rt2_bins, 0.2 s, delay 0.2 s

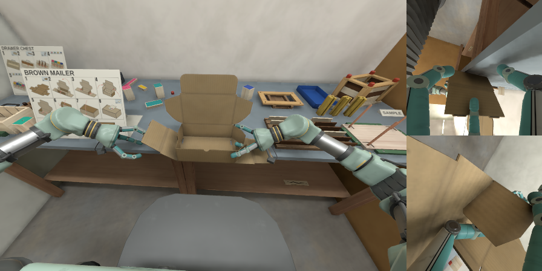R 489 -115 17, 1 84 -54, 0 54 84, 130, tips 0 19 127, 79 54 139, -90 51 133. L 460 279 46, 17 -77 -62, 64 56 -52, 80, tips 0 52 147, 40 -23 147, -40 -23 146. Base. Head 3 45. Camera 104 5 466, 71 4 -71, 5 -100 0

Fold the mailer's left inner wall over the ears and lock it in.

0 128 128 128 128 128 128 48 128 128 128 128 128 128 128 128 128 128 109 140 129 125 125 112 128 128 128 128 128 128 128 128 128 128 128 128 128 128
